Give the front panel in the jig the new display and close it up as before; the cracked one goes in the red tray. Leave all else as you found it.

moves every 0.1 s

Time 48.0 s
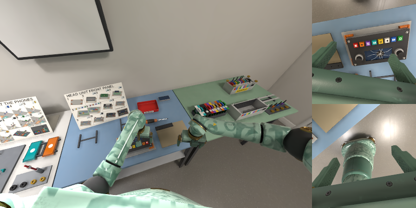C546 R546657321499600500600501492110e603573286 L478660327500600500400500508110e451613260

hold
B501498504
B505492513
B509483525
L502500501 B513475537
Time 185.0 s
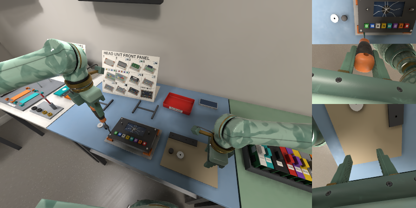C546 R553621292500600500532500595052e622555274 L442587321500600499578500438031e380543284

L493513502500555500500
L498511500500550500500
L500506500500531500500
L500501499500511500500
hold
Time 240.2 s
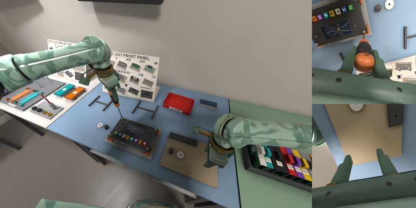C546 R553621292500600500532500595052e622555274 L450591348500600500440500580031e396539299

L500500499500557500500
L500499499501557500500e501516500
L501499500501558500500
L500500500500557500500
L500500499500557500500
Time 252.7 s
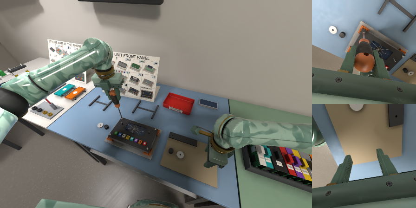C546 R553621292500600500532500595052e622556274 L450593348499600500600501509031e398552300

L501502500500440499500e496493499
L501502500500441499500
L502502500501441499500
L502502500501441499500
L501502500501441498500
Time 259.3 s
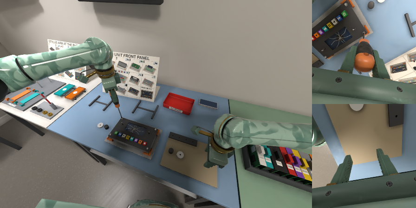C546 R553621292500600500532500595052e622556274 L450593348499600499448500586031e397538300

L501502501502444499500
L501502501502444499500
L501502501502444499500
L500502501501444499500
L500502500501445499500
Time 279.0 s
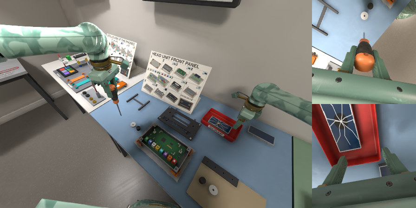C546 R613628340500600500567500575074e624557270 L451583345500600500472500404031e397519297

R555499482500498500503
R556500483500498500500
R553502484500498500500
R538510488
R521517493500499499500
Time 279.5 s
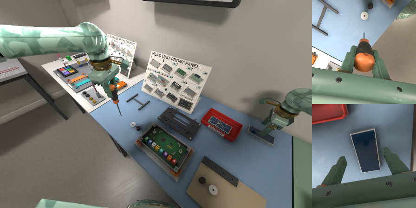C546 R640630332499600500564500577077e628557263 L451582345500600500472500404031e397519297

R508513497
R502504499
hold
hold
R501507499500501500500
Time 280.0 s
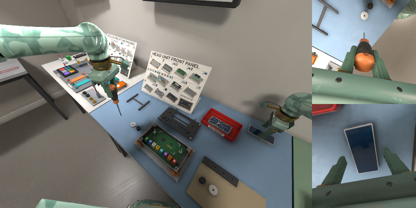C546 R643633332500600500563500577077e628559263 L451583345500600500472500404031e397519297

R501515498500502500500
R500516498500502500500
R500513499
R500507500
hold
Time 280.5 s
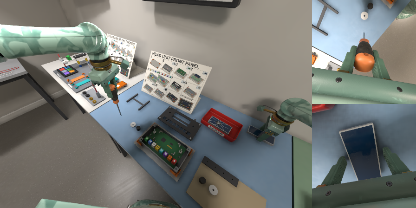C546 R643640331500600500565500576077e626562265 L451583345500600500472500404031e397519297

hold
R500499499500500499460
R500499499500500500460
R500499499500500500460
R500499500500500500490
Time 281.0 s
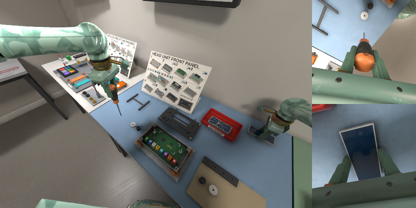C546 R643640331500600500565500576057e626562265 L451583345500600500472500404031e397519297

R500499500500500500490
R500499500500500500490
hold
hold
R499499499
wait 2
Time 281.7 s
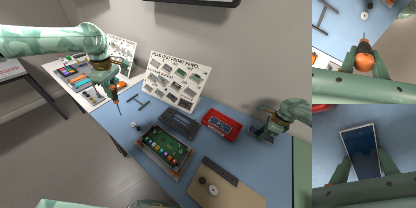C546 R643640331500600500565500576057e626562265 L451583345500600500472500404031e397519297

hold
R500481500
R499462500
R493459499e511479491
R484466498
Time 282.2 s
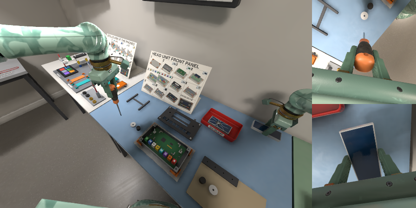C546 R641626331501600500565499576057e630556262 L451582345500600500472500404031e397519297

R470477497
R458487496
R448494495
R443498494500499501500
R441499494
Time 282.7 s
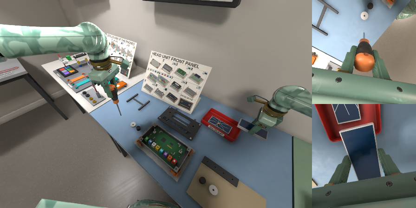C546 R616621328501600501565499576057e632553258 L451582345500600500472500404031e397519297

R440499494
R440499494499499501500
R441500494
R440500494
R440499494e485502524
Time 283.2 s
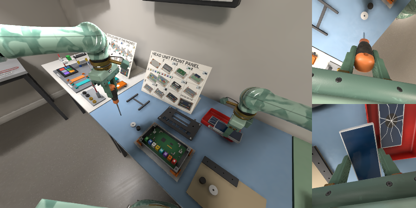C546 R584622324501600500564500577057e627556266 L451582345500600500472500404031e397519297

R441499494
R442499494500499500500
R443500494
R443499494
R442499494500499501500
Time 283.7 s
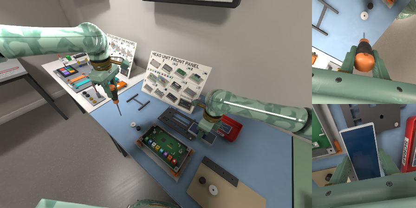C546 R552622321501600500563500577057e614558281 L451583345500600500472500404031e397519297

R442499494
R442499494
R442499494
R444500494500499500500
R448502495
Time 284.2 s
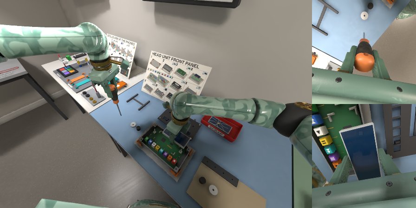C546 R520622317501600499562500578057e591559296 L451583345500600500472500404031e397519297

R465509497
R482516498
R494516499
R499510499
R501504499
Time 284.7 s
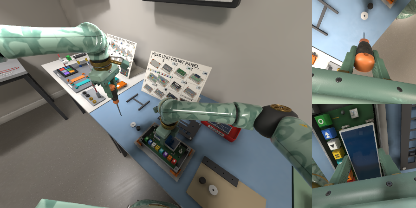C546 R513629316501600500562500578057e582564298 L451583345500600500472500404031e397519297

R501501499
hold
hold
R500503499
R500506499
R500507499
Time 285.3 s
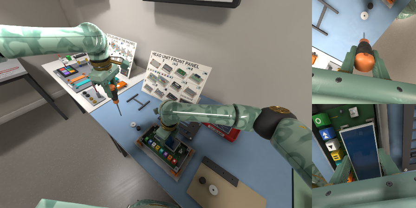C546 R513631316501600500562500578057e582565297 L451583345500600500472500404031e397519297

R500507500
R500507500
R500506499
R500506499
R501506500
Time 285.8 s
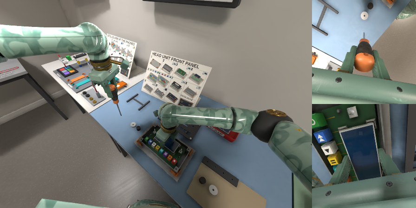C546 R513635316501600500562500578057e581568296 L451583345500600500472500404031e397519297

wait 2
R500501499
hold
R500501499500500501510
R500500499500500501504
hold
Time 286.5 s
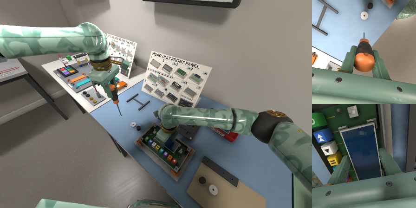C546 R513635316500600500562500578061e582568296 L451583345500600500472500404031e398519297

R500499500
hold
hold
R501483501
R503469505500500500504
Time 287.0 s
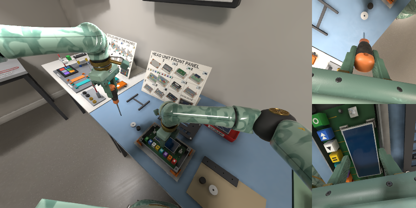C546 R513630316500600500562500578061e582566297 L451583345500600500472500404031e397519297

R510474517
R517485528500500499504
R522493538e505498499
R524498542500500500504
R524503540
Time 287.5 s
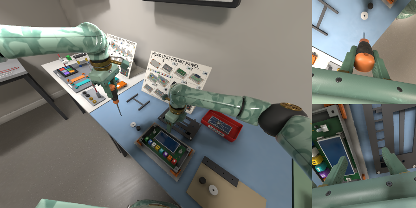C546 R523625335500600499562501578073e585562297 L451583345500600500472500404031e397519297

R521506535
R513515522
R506521510
R502516502
hold
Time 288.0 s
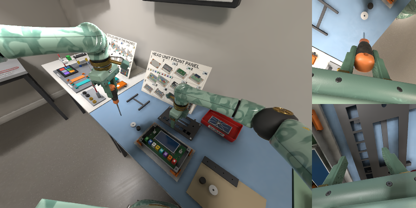C546 R528632343500600499562501578073e582566297 L451583345500600500472500404031e397519297

hold
hold
R500507500
R500514500
R500515499
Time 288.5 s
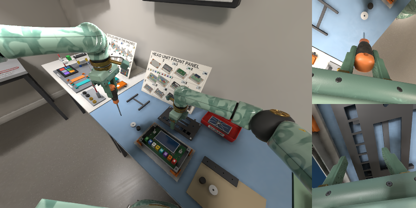C546 R528636343500600500562500578073e582567296 L451583345500600500472500404031e397519297

R500513499
R500507499
hold
hold
hold
R500500500500500500460
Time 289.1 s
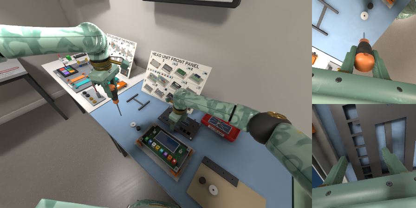C546 R528639343500600500562500578073e581569296 L451583345500600500472500404031e397519297

R500500500500500500460
R500499500500500500460
R500499499500500500490
R500499499500500500490
R500499500501500500490
R500499500
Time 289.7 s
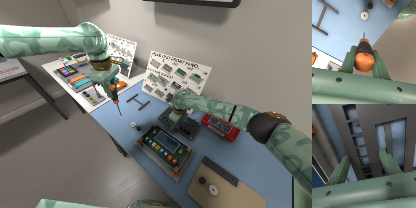C546 R528639343500600500562500578061e581569296 L451583345500600500472500404031e397519297

hold
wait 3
R500486500
R500474499
R499470498
R498472496
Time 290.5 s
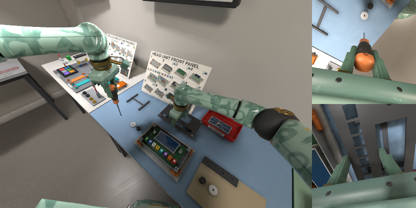C546 R528630343500600501562500578061e583565297 L451583345500600500472500404031e397519297

R495477492499500500500
R491483486
R486490478
R482495473
R480498470
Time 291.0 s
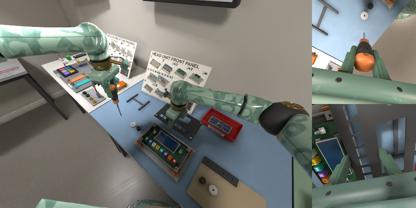C546 R522623334500600500562500578061e585561298 L451583345500600500472500404031e397519297

R480500469
R480500469
R479499469
R480499469
R480499469
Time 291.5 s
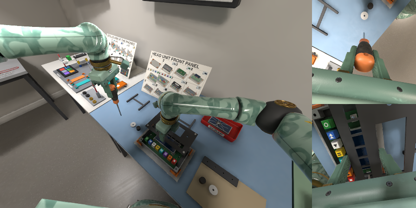C546 R511623316500600500562500578061e581561299 L451583345500600500472500404031e397519297

R480499470
R481499472
R489499482
hold
R500500499
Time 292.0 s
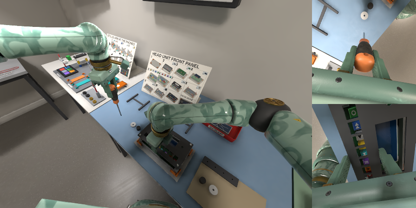C546 R504623305500600500562500578061e576560300 L451583345500600500472500404031e398519297

hold
R500499500
hold
hold
hold
R500506500
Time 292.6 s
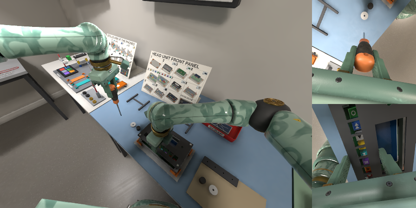C546 R504623305500600500562500578061e576560300 L451583345500600500472500404031e397519297

R500511500499500499500
R500510499
R499508499
R500507499
R500506499
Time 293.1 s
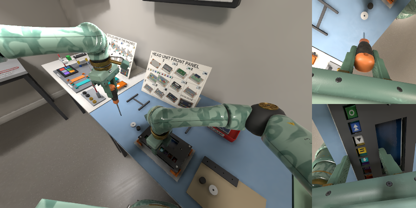C546 R504628305501600499562501578061e575564299 L451583345500600500472500404031e397519297

R500506500
R500506499
R500506499
R500506500
R500505500
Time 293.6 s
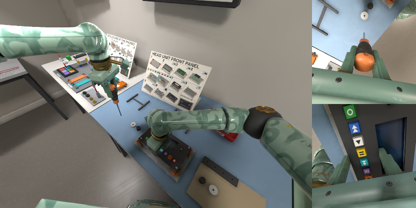C546 R504632305501600499562501578061e575566298 L451583345500600500472500404031e397519297

R500505500
hold
R500501499
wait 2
R500501499500500500512
R500500499
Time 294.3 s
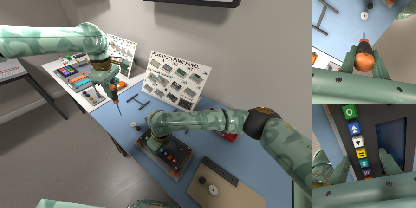C546 R504633305500600499562501578073e575567298 L451583345500600500472500404031e397519297

hold
hold
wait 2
R502483500
R505469499e507482505
R518473495e519484501
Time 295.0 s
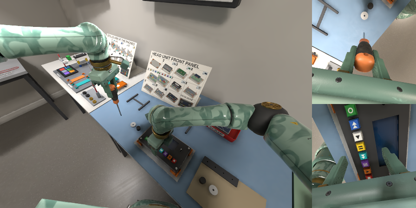C546 R506625305500600499562500578073e577563299 L451583345500600500472500404031e398519297

R532484491e532489494
R543492487e542493488
R550496486e547494482
R551499485e549497476
R551499485
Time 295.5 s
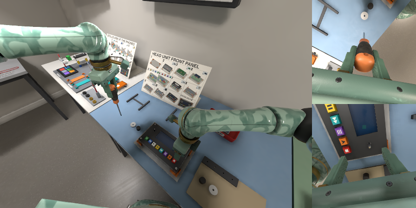C546 R531622299500600500562500578073e600559292 L451583345500600500472500404031e397519297

R551499485
R552499485
R552499485
R548499486
R530499491
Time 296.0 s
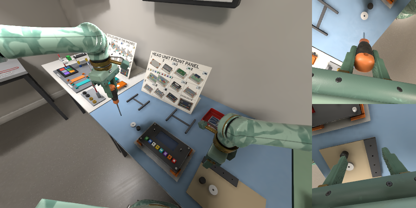C546 R557621292500600500562500578073e624556272 L451583345500600500472500404031e397519297

R511499497
hold
R500500500
B500500499
B497499491
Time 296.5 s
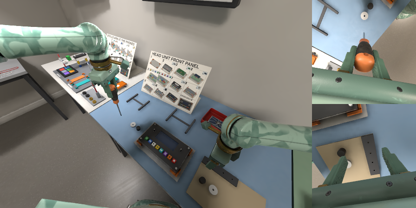C546 R558621292501600499562500578073e625555269 L451583345500600500472500404031e397519297

B492497475
B487496459
B483495447
B480495439
B479495436
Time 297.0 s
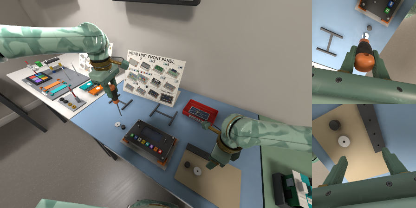C546 R558621292501600499562500578073e624555273 L451583345500600500472500404031e395519295

B481495441
B484495450
B488496463
B493498480
hold
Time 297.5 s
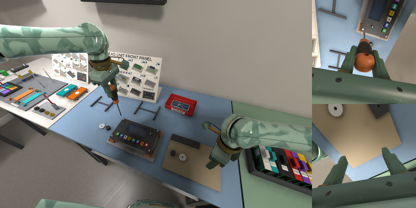C546 R558621292500600499562500578073e625555270 L451583345500600500472500404031e397519297

hold
hold
hold
hold
hold
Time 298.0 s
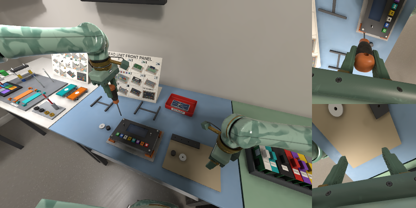C546 R558621292501600499562500578073e625555269 L451583345500600500472500404031e397519297

hold
hold
hold
L502502499500502500500
L503506500500504500500
L503511500500504500500
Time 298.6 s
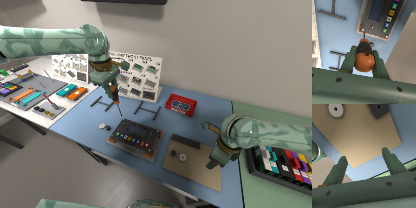C546 R558621292501600499562500578073e626555269 L452584345500600500469500405031e398520298

L503514500500504500500
L502513500500504500500
L500510500501504500500
L500505499
hold
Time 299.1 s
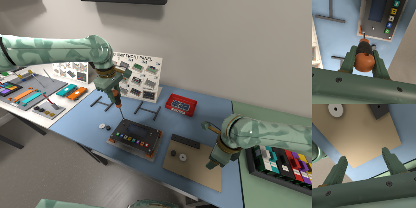C546 R558621292501600499562500578073e625555269 L453590345500600500463500407031e398523299

hold
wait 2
L499502501
L499504501
L499505501
L500505500500505500500
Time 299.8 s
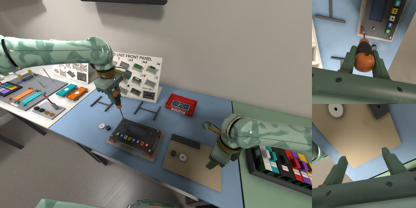C546 R558621292501600499562500578073e625555269 L452592346500600500463500407031e398524299

L500504500500525500500
L500503500500547500500
L499503500500556500500
L499503500500559500500
L499503500501559500500
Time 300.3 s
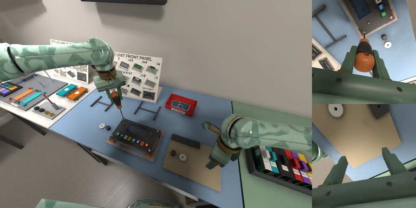C546 R558621292501600499562500578073e625555269 L452593346500600500407500463031e397530300

L500503500501559500500
L500503500501559501500
L500503501501559500500
L499503501501559500500
L499503500501560500500
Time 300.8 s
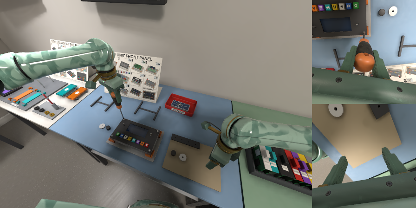C546 R558621292501600499562500578073e625555269 L453593346500600500426500568031e397537300

L500503500501559500500
L500503500501559500500
L500503500501559500500
L500503500501559499500
L500503500501559499500
